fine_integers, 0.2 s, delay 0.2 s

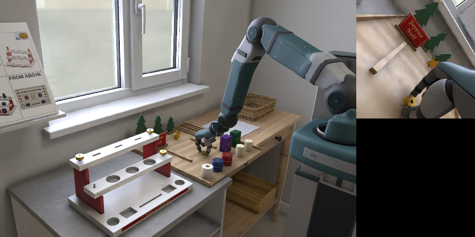R -67 -549 825, -17 -7 -98, -3 -100 8, 12, tips 14 26 125, 15 62 126, 6 44 74. Base. Camera 935 196 1439, -70 -63 -35, -68 73 3
-6663,-54891,82496,30561,-588,-2669,1173,1434,2624,12459,1539,6226,12585,622,4369,7401,0,0,0

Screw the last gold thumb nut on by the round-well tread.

-6636,-54913,82325,30540,-609,-2694,0,1636,3739,12188,1661,5335,12289,628,4379,6887,-1,0,0
